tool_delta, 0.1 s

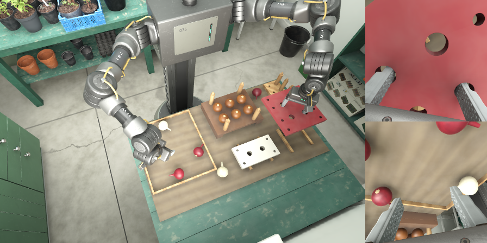R -81 935 372, 25 86 44, -86 0 50, 68. L 514 869 540, 1 100 0, -92 1 40, 85. Base. Camera 1068, 0 88 48, 100 0 0

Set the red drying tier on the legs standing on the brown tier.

R500500500500500500500 L495535483499500500489 B500500500
